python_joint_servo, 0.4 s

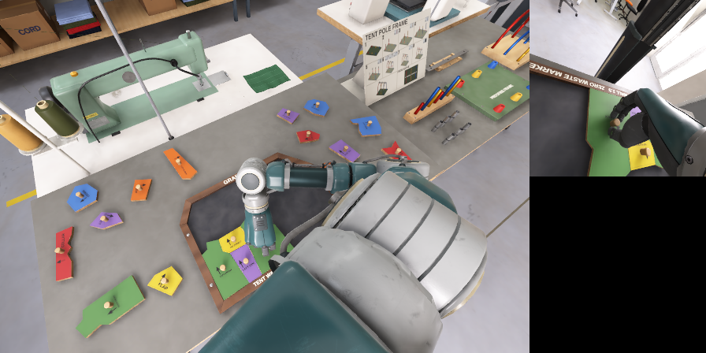R joints -2 51 -31 118 76 -95 -105, 228 -180 31, 1 0 -100, -82 57 0, 15, tips 15 29 124, 24 60 125, 6 60 124, -10 42 56, -22 41 51. Torso joints 811. Base. Head -44 59. Camera 99 -51 696, 37 -35 -86, -70 -72 0
arm.servo_j([-0.031, 0.882, -0.539, 2.056, 1.323, -1.658, -1.824])
arm.gripper.move(0.015)
arm.move_thumb(0.015, 0.029, 0.124)
arm.move_index(0.024, 0.060, 0.125)
arm.move_middle(0.006, 0.060, 0.124)
arm.move_ring(-0.010, 0.042, 0.056)
arm.move_little(-0.022, 0.041, 0.051)
torso.move(0.811)
base.move(0.000, 0.000, 0.000)
head.move(-0.773, 1.034)

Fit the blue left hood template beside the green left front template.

arm.servo_j([-0.064, 0.977, -0.431, 2.157, 1.447, -1.653, -1.732])
arm.gripper.move(0.022)
arm.move_thumb(0.015, 0.028, 0.124)
arm.move_index(0.024, 0.066, 0.125)
arm.move_middle(0.006, 0.066, 0.125)
arm.move_ring(-0.010, 0.041, 0.061)
arm.move_little(-0.021, 0.039, 0.059)
